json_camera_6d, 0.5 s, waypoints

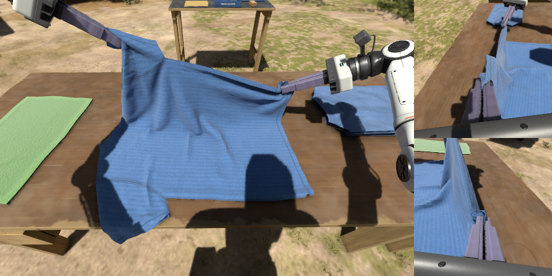R 261 -167 583, -80 13 58, 34 -71 62, 3. L -226 -245 439, 72 20 67, 37 70 -61, 3. Base. Head 0 49. Camera 1265, 0 -66 -75
{"right": {"position": [0.261, -0.167, 0.583], "rotation": [-0.492, -0.694, -0.527, 0.338, -0.709, 0.619], "gripper": 0.003}, "left": {"position": [-0.226, -0.245, 0.439], "rotation": [0.590, -0.688, -0.422, 0.374, 0.696, -0.612], "gripper": 0.003}, "base": [0.000, 0.000, 0.000], "head": [0.000, 0.850]}

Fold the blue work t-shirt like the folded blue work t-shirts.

{"right": {"position": [0.262, -0.165, 0.582], "rotation": [-0.494, -0.693, -0.526, 0.336, -0.709, 0.619], "gripper": 0.000}, "left": {"position": [-0.226, -0.240, 0.436], "rotation": [0.599, -0.677, -0.427, 0.352, 0.702, -0.619], "gripper": 0.000}, "base": [0.000, 0.000, 0.000], "head": [0.000, 0.850]}
